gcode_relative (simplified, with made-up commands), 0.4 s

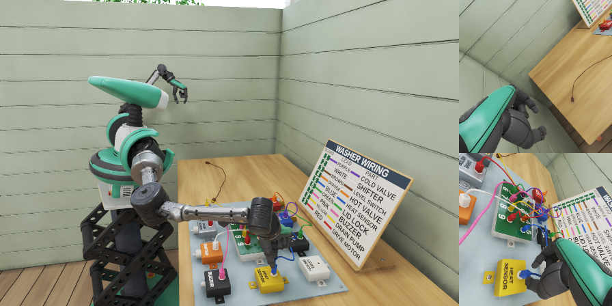R 253 -729 87, 11 -13 -98, 77 64 0, 10, tips 16 29 124, 15 63 126, 7 45 63, -10 43 56, -22 42 51. L 422 387 380, 0 -1 -100, -85 52 0, 16, tips 15 -25 124, 16 -68 125, 7 -43 74, -10 -40 65, -21 -39 60. Base. Camera -155 -1183 594, 48 82 -32, 86 -51 0

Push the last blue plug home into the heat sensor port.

T1 G91 G1 X0.0 Y0.0 Z0.0 A0.0 B0.0 C0.0 S5.4
T1 M100 (thumb) -0.6 5.5 0.0
T1 M100 (index) 1.3 -6.8 0.1
T1 M100 (middle) -1.1 -1.3 9.5
T1 M100 (ring) 0.1 -2.1 8.6
T1 M100 (little) 0.4 -2.4 8.6
T2 G91 G1 X0.0 Y0.0 Z0.0 A0.0 B0.0 C0.0 S15.4
